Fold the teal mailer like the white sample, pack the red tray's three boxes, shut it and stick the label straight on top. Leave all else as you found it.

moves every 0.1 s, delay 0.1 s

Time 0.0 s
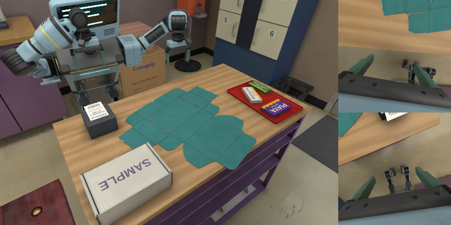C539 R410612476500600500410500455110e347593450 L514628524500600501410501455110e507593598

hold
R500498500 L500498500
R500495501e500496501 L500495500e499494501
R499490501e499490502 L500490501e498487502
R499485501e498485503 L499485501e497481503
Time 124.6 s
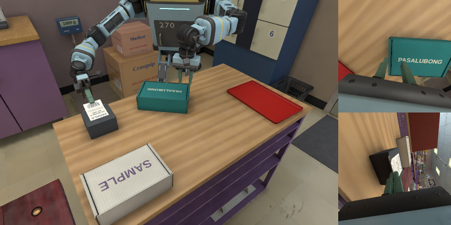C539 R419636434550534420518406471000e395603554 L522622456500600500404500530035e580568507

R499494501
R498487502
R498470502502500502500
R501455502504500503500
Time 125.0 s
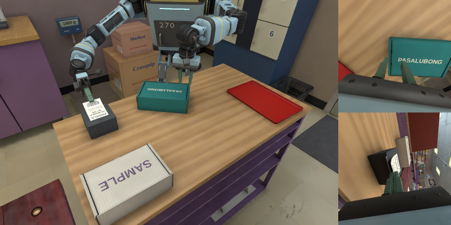C539 R419633435549534420518406471000e393601555 L522622456500600500404500530035e580568507

R511453505507502503500
R521464510509504504500
R527477513509505504500e487455501
R528490514508506503500e493464499
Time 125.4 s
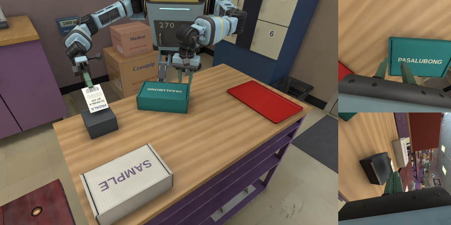C539 R423615437545544422522410462000e385585556 L522622456500600500404500530035e580568507

R529498514508506503500e498480499
R532500515508507503500e502491496
R537500516508508503500 L500500500
R540500518506509503500
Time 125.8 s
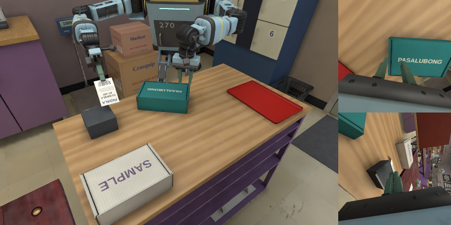C539 R435613444535555424523417450000e384574555 L522622456500600500404500530035e580568507

R543500519502511502500
R545502520498512501500
R546504521494512499500
R547504521492512499500
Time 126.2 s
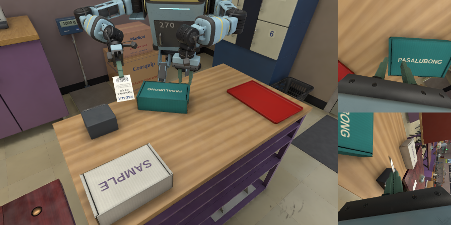C539 R454613452521559422518419444000e388577551 L522622456500600500404500530035e580568507

R547504521491512499500
R547503521491512499500e534523476
R547504521491513498500e540522475
R547503521492512499500
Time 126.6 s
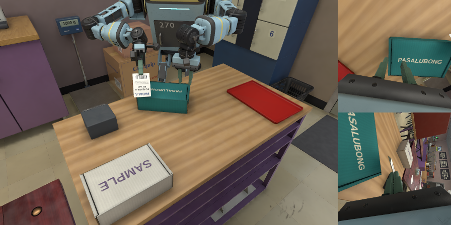C539 R474614462507548413507412452000e399587542 L522622456500600500404500530035e580568507

R545504521492512499500
R541504519493511499500
R530503515495508500500
R518501509497505500500
